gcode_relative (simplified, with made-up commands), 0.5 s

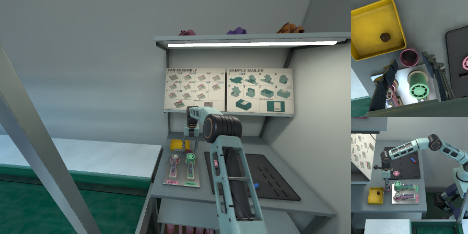R 667 12 61, 0 1 -100, -13 -99 -1, 66. Camera 13 132 605, 91 -3 -42, -3 -100 0

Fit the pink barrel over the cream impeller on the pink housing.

G91 G1 X-0.1 Y-0.2 Z-7.2
